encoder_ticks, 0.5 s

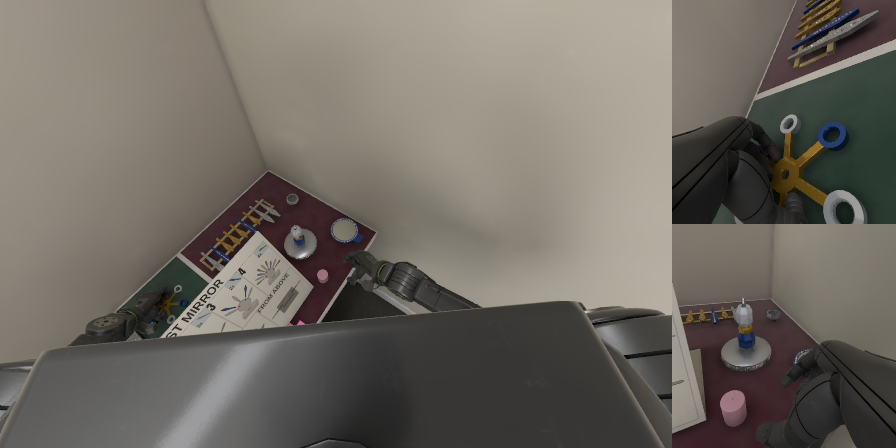R joints -10 39 -44 115 9 -32 63, 322 -59 122, -6 56 -82, 99 10 0, 28, tips 13 11 105, 12 67 106, 6 36 63, -9 34 56, -18 33 50. L joints -20 49 -8 58 119 -18 -72, 291 546 -2, 0 1 -100, -100 -4 0, 23, tips 13 -14 90, 14 -62 92, 6 -36 63, -9 -34 56, -18 -33 50. Torso joints 910. Base. Head -5 61. Camera 117 -4 782, 48 -4 -87, -9 -100 0
1938,2496,1545,3359,2146,1688,2768,28,13,11,105,12,67,106,6,36,63,-9,34,56,-18,33,50,1820,2606,1953,2707,3404,1844,1229,23,13,-14,90,14,-62,92,6,-36,63,-9,-34,56,-18,-33,50,910,0,0,2048,1992,2741

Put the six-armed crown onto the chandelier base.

1938,2496,1545,3359,2145,1687,2768,28,13,12,105,12,67,106,6,37,62,-9,34,55,-18,33,50,1821,2605,1954,2705,3404,1843,1228,15,13,-20,89,14,-54,90,6,-36,62,-9,-34,55,-18,-33,49,910,0,0,2048,1992,2741
